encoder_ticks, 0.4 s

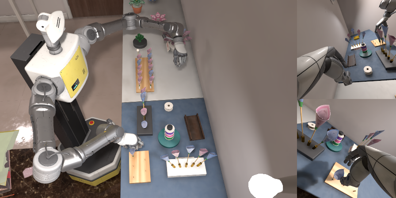R joints 75 75 -91 126 -134 46 -112, 506 -213 149, 0 3 -100, 94 34 0, 46, tips 14 20 134, 26 82 135, 7 82 135, -11 44 71. L joints 30 68 -16 98 109 -65 -26, 621 365 245, -4 -34 -94, -64 73 -24, 4, tips 17 -36 122, 18 -65 124, 7 -47 80, -11 -44 71. Torso joints 737. Base. Camera 811 -779 1397, -20 57 -79, 96 29 -3
2907,2905,1016,3481,524,2570,775,46,14,20,134,26,82,135,7,82,135,-11,44,71,2392,2825,1860,3166,3288,1311,1755,4,17,-36,122,18,-65,124,7,-47,80,-11,-44,71,737,0,0,2048

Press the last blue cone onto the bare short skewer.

2907,2904,1013,3484,517,2583,771,47,14,20,134,26,83,135,7,81,135,-11,44,71,2392,2824,1860,3166,3287,1311,1755,4,17,-36,122,18,-65,124,7,-47,80,-11,-44,71,737,0,0,2048
